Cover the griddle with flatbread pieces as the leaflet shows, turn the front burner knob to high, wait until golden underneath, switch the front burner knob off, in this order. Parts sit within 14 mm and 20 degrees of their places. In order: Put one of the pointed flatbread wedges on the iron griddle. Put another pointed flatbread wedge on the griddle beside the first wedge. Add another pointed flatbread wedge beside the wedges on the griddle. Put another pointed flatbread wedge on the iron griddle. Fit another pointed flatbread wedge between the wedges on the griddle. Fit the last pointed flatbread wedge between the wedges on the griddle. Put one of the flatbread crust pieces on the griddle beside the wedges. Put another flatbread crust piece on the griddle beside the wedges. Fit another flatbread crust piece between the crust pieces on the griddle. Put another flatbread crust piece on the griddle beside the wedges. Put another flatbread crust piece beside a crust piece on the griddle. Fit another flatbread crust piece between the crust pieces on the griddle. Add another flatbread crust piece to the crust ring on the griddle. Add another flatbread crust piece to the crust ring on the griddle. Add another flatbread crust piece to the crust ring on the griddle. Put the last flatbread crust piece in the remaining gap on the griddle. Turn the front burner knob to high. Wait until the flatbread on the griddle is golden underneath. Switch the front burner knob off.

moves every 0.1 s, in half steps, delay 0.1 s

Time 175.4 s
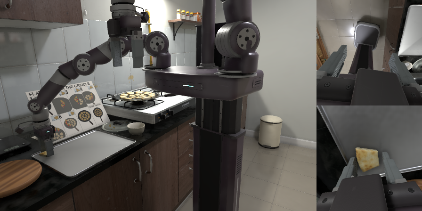C515 R371613474500600500577499436056e425513483 L480511409500600500433500574094e540420420

hold
R503496499501500503484
hold
hold
R503498499500500500494
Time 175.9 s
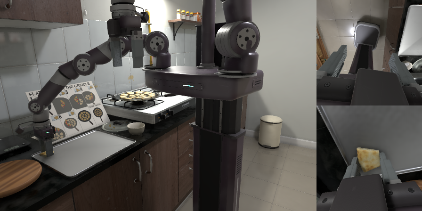C515 R371614474499600500577501436044e425512482 L480511409500600500433500574094e540420420

hold
hold
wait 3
R504498500
hold
hold
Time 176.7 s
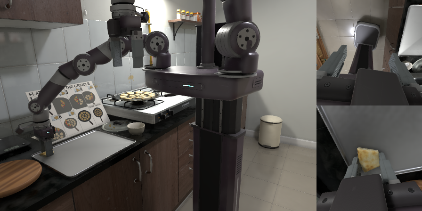C515 R371614474499600500577501436042e425513482 L480511409500600500433500574094e540420420

R505474503500498500500
R508450507500494500500
R518438521500484500500
R536442538499472497500
R548452554499464497500
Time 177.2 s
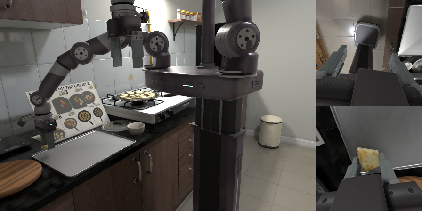C515 R374605477499600500582501443042e424501484 L480511409500600500433500574094e540420420

R553464561501462498500
R554470564501464498500
R554470564501464498500
R556470565501462498500e522454539
R556470565501462498500e526462539
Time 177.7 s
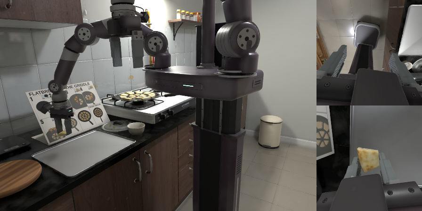C515 R387596494499600500597501475042e428482493 L480511409500600500433500574094e540421420

R554470564501464498500e524462540 Le499498497
R554472564501464498500
R556472565501464498500
R554472564501464498500
R556472565501462498500
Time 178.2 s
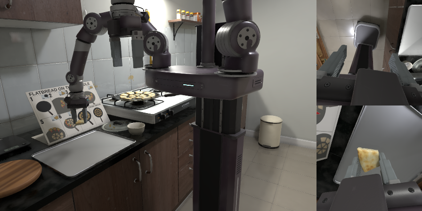C515 R401589511499600500600501509042e435471504 L480511409500600500433500574094e539420419

R556472565501462498500
R556470565501462498500
R556470565501464498500
R555470566501464498500
R555472566501462498500
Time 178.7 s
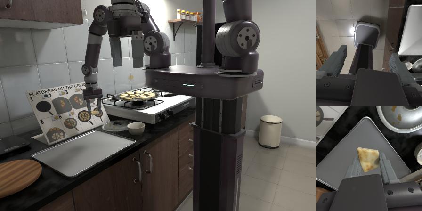C515 R415581528500600500590501543042e444462516 L480511409500600500433500574094e539420419

R554472564501464498500
R556472565501464498500
R556472565501462498500
R556474565501462498500
R557478567502464501500
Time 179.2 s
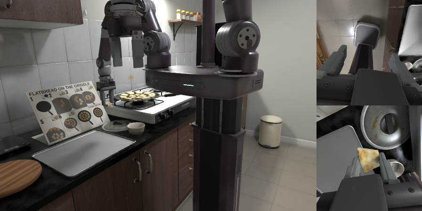C515 R429574546500600499570501572042e454455527 L480511409500600500433500574094e539420419

R557482567502464501500
R557484567501462498500
R557488567501462498500
R556492565498464499500
R556494565494464499500
